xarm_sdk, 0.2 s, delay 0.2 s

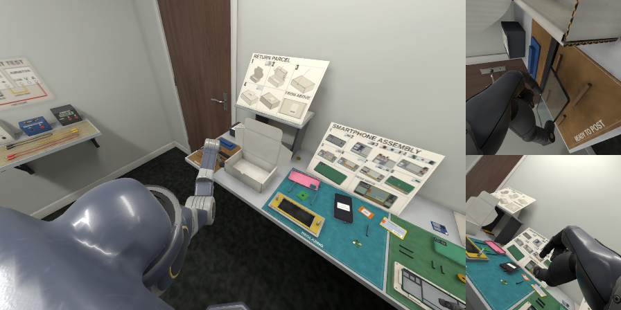R 430 -282 174, 64 51 -57, 45 35 82, 9, tips 15 30 125, 16 63 125, 6 44 74, -10 40 66, -21 39 60. L 568 638 58, -10 71 -70, -99 -1 14, 37, tips 15 -12 114, 15 -82 114, 7 -45 63, -10 -42 56, -22 -42 51. Base. Head 40 40. Camera 98 56 663, 58 49 -65, 64 -77 0
right.set_servo_cartesian([429.9, -282.2, 174.4, 125.0, -0.2, 128.2])
right.set_gripper_position(77)
right.move_thumb(14.8, 29.8, 124.6)
right.move_index(15.6, 63.5, 125.1)
right.move_middle(6.2, 43.6, 73.8)
right.move_ring(-9.8, 40.1, 65.6)
right.move_little(-21.3, 39.3, 59.8)
left.set_servo_cartesian([567.9, 638.3, 58.1, 168.8, 44.7, -97.6])
left.set_gripper_position(325)
left.move_thumb(15.1, -11.7, 113.9)
left.move_index(15.2, -82.1, 114.3)
left.move_middle(6.6, -44.6, 63.1)
left.move_ring(-10.2, -42.4, 56.0)
left.move_little(-22.0, -42.0, 50.8)
base.move(0.0, 0.0, 0.0)
head.move(40.0, 40.1)

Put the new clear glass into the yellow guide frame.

right.set_servo_cartesian([429.9, -282.1, 174.4, 125.0, -0.2, 128.2])
right.set_gripper_position(73)
right.move_thumb(14.6, 29.9, 124.6)
right.move_index(15.4, 63.3, 125.0)
right.move_middle(5.8, 43.5, 73.7)
right.move_ring(-9.8, 40.2, 65.7)
right.move_little(-20.7, 39.5, 59.2)
left.set_servo_cartesian([572.4, 622.9, 94.7, 169.2, 44.9, -96.8])
left.set_gripper_position(188)
left.move_thumb(15.6, -22.6, 111.9)
left.move_index(16.7, -72.0, 112.4)
left.move_middle(6.6, -44.6, 63.0)
left.move_ring(-10.6, -41.9, 56.5)
left.move_little(-21.5, -41.6, 51.1)
